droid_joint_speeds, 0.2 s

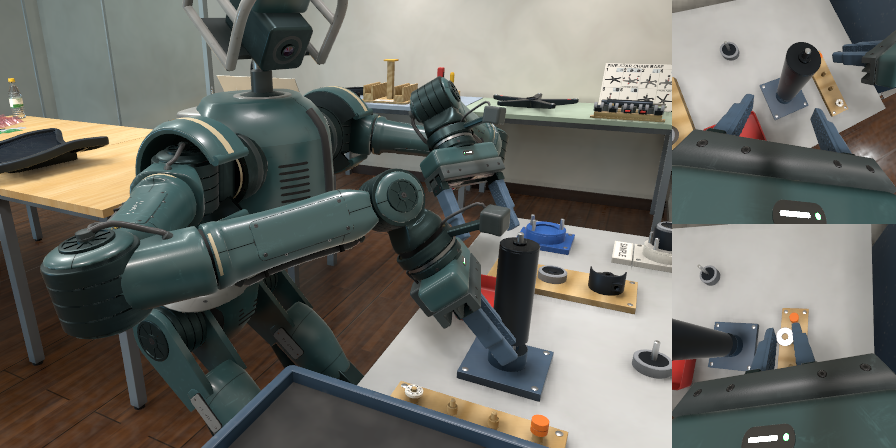R joints 85 65 -78 119 -115 68 42, 519 -246 899, 62 14 -77, 25 -97 2, 23. L joints 83 15 -64 113 -122 93 54, 448 -56 966, 53 -37 -76, -57 -82 0, 80. Torso joints 251. Base. Camera 610 -804 1245, -45 82 -35, 88 47 -1

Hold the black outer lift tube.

[-0.37, 0.06, -0.14, 0.01, -0.40, -0.34, 0.11, 0.87, -0.03, -0.29, -0.18, -0.48, -0.21, -0.23, -0.12, 0.27, 0.000, 0.000, 0.000, 0.00]
